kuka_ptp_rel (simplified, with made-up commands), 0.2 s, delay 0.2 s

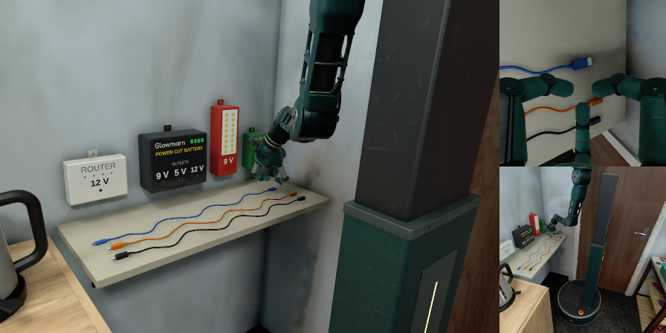R joints 33 9 78 29 -67 72, 468 -235 55, 24 -44 -87, -55 -80 25, 25, tips 0 -21 136, 18 10 136, -18 10 136. Torso joints 837. Base. Camera -363 542 433, 75 -60 -29, -62 -79 5

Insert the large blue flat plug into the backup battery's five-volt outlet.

PTP_REL {A1 -0.11, A2 0.24, A3 -0.68, A4 0.07, A5 0.41, A6 -0.12}
GRIP(25.5)
